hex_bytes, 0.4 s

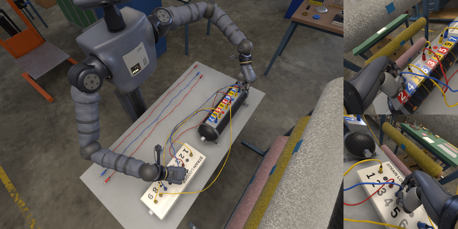R -30 885 210, 6 97 25, 99 -2 -16, 0, tips 17 36 105, 19 53 107, 7 44 66, -10 41 58, -21 40 53. L 333 791 639, -22 97 -15, -49 2 87, 0, tips 18 -36 106, 19 -54 108, 7 -44 66, -10 -40 59, -21 -40 53. Base. Camera 978, -6 85 52, 100 8 0

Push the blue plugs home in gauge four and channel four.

7E580B8248067FA809FFF80080080080080080080180E7DB7F580D7EA7FB80F7E87D57FE819800800800FFF8008008008008008008008007EE8008008007FE7FC7F1800800800
